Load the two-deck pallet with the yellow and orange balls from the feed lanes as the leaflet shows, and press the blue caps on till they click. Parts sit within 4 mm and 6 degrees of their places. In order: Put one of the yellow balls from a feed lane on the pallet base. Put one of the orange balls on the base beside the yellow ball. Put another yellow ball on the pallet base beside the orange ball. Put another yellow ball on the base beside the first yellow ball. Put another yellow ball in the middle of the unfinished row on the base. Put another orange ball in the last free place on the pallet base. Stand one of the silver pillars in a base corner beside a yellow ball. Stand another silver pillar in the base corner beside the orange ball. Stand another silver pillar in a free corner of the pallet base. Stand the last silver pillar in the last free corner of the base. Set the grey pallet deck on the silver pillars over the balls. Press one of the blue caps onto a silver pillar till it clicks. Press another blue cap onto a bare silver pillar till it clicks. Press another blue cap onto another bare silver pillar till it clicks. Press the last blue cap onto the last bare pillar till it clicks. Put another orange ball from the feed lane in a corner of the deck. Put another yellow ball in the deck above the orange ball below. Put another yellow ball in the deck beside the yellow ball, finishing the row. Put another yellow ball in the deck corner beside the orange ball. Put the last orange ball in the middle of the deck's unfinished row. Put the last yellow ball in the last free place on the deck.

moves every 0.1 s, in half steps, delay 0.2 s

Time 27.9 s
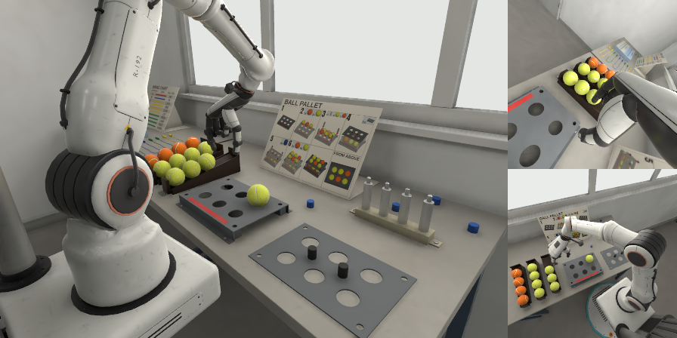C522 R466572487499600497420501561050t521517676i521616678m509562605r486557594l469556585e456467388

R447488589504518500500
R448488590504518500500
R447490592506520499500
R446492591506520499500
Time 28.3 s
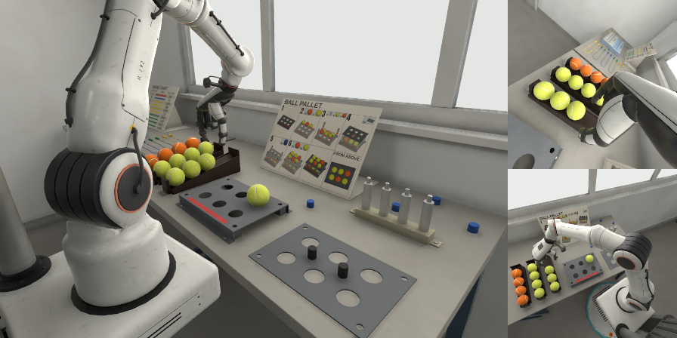C522 R454570508500600497430502571050t521517676i521616678m509562605r486557594l469556585e453471398

R447496589504520500500
R448500590504520500500
R447506592506520499500
R447512589506518499500
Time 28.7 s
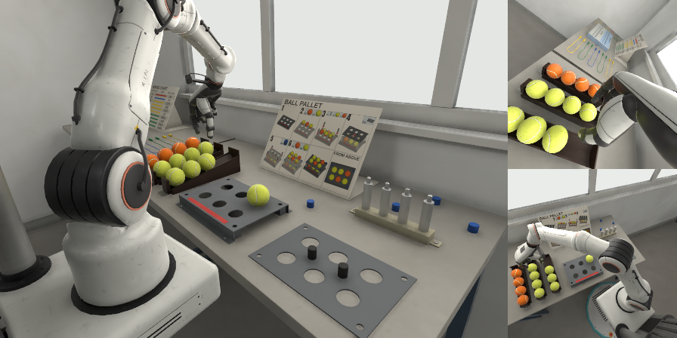C522 R442569528500600497442502581050t521517676i521616678m509562605r486557594l469556585e449479409

R449522586506518499500
R456534579506518499500
R462546566504516500500
R473552547504512500500
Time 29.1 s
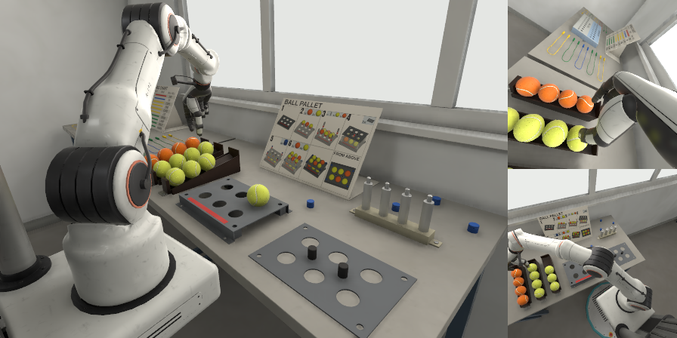C522 R431573547500600497454503589050t521517676i521616678m509562605r486557594l469556585e443493422

R486552527506508499500
R494548513506506499500
R498538503
R503524499
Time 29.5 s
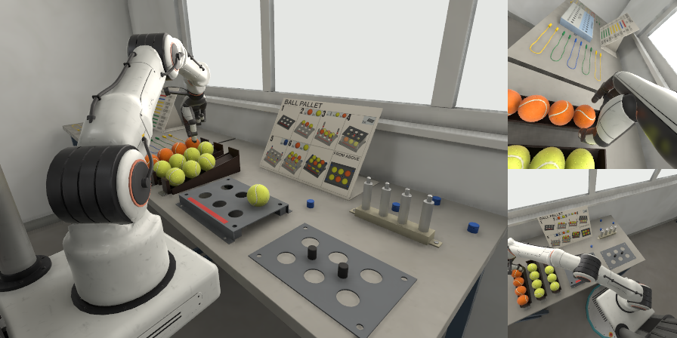C522 R425582556500600497461502592050t521517676i521616678m509562605r486557594l469556585e441500427

R504510498
hold
hold
R499498497
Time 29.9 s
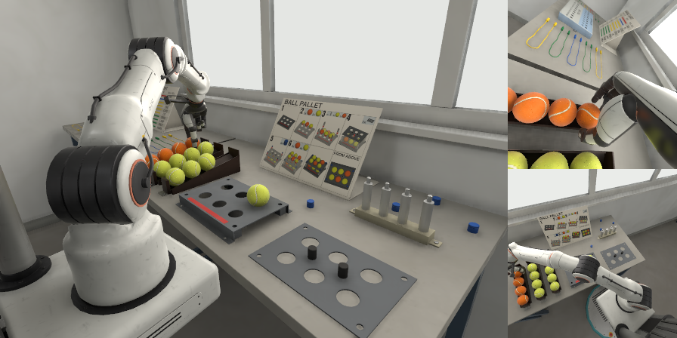C522 R425589557500600499462501592050t521517676i521616678m509562605r486557594l469556585e441502428

hold
R499498494
R501498491t500505500i500497500
Rt500511500i500491500
Rt500513500i500488500
